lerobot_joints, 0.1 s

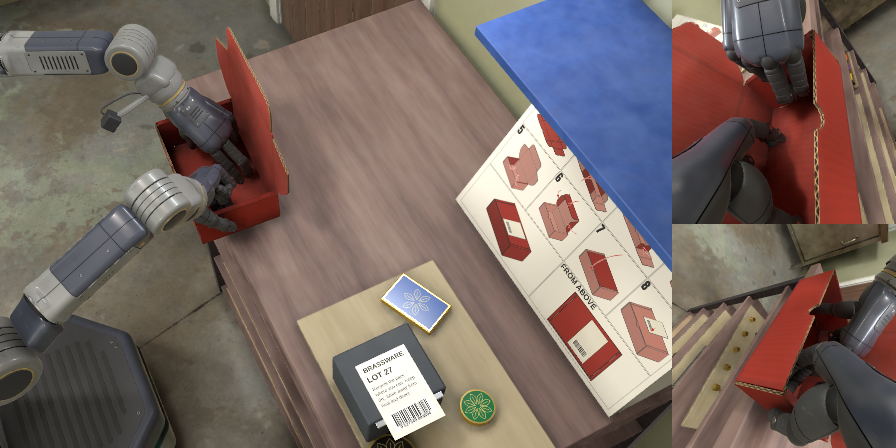R joints -8 9 -5 100 19 -74 -80, 478 -76 792, 48 -21 -85, 14 98 -16, 22, tips 15 30 124, 23 68 124, 6 67 124, -10 42 59, -22 40 53. L joints 38 32 -70 86 44 -59 -37, 509 54 774, 18 5 -98, -45 89 -4, 96, tips 15 11 122, 23 -102 125, 6 -106 125, -10 -40 66, -22 -39 59. Torso joints 559. Base. Camera 320 -788 1878, 24 48 -84, 90 -44 0
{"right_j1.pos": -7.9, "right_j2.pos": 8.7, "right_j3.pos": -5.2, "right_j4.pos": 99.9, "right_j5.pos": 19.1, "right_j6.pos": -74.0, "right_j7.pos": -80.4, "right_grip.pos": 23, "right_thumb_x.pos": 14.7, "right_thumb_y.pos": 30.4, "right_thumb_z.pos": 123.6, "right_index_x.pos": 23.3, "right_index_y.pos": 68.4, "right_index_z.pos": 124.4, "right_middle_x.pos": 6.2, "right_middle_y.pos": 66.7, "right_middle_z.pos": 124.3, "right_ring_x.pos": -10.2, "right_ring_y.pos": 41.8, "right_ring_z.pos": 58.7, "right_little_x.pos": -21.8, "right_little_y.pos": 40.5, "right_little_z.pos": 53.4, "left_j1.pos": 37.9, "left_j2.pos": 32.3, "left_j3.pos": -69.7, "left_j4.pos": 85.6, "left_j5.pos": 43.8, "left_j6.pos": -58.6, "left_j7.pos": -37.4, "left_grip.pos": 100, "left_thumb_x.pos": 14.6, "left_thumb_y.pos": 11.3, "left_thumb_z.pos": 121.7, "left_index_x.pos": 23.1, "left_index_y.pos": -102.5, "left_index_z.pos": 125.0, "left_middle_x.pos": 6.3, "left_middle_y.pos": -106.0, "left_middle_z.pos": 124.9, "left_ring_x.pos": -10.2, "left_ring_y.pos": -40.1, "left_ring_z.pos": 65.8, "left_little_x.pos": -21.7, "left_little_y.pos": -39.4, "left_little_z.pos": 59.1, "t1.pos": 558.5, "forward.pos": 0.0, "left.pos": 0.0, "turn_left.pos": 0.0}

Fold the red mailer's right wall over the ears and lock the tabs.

{"right_j1.pos": -7.7, "right_j2.pos": 9.0, "right_j3.pos": -5.1, "right_j4.pos": 98.7, "right_j5.pos": 19.0, "right_j6.pos": -73.9, "right_j7.pos": -80.9, "right_grip.pos": 5, "right_thumb_x.pos": 17.7, "right_thumb_y.pos": 54.4, "right_thumb_z.pos": 114.6, "right_index_x.pos": 22.5, "right_index_y.pos": 61.5, "right_index_z.pos": 122.6, "right_middle_x.pos": 6.2, "right_middle_y.pos": 58.2, "right_middle_z.pos": 121.5, "right_ring_x.pos": -10.6, "right_ring_y.pos": 42.2, "right_ring_z.pos": 58.4, "right_little_x.pos": -21.6, "right_little_y.pos": 41.2, "right_little_z.pos": 53.1, "left_j1.pos": 36.8, "left_j2.pos": 32.7, "left_j3.pos": -70.0, "left_j4.pos": 84.0, "left_j5.pos": 43.0, "left_j6.pos": -59.1, "left_j7.pos": -36.9, "left_grip.pos": 89, "left_thumb_x.pos": 14.6, "left_thumb_y.pos": 8.3, "left_thumb_z.pos": 122.7, "left_index_x.pos": 24.5, "left_index_y.pos": -91.2, "left_index_z.pos": 127.3, "left_middle_x.pos": 6.4, "left_middle_y.pos": -106.1, "left_middle_z.pos": 124.8, "left_ring_x.pos": -10.2, "left_ring_y.pos": -40.1, "left_ring_z.pos": 65.6, "left_little_x.pos": -21.1, "left_little_y.pos": -39.4, "left_little_z.pos": 58.4, "t1.pos": 557.4, "forward.pos": 0.1, "left.pos": 0.0, "turn_left.pos": 0.0}
